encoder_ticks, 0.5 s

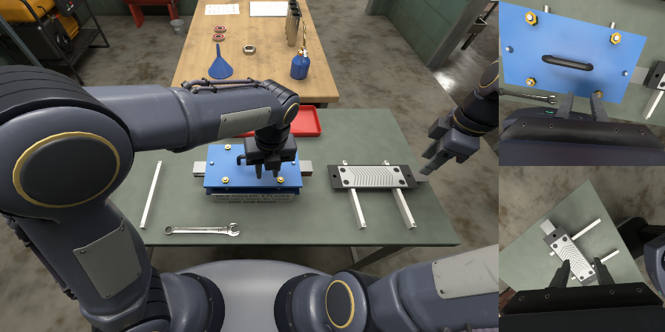R joints 8 3 -16 94 -18 76 -81, 361 -429 1015, 0 0 -100, -87 50 0, 45. L joints -58 33 -18 97 -6 65 51, 362 -46 966, 0 0 -100, 12 -99 1, 32. Torso joints 450. Base. Head 0 55. Camera 44 -1 1453, 57 0 -82, 0 -100 0
2138,2084,1861,3113,1842,2910,1125,45,1387,2420,1838,3154,1984,2783,2627,32,450,0,0,2048,2049,2675

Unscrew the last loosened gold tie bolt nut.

2139,2084,1861,3113,1841,2909,1124,45,1534,2349,1977,3213,1888,2784,2002,32,450,0,0,2048,2049,2674
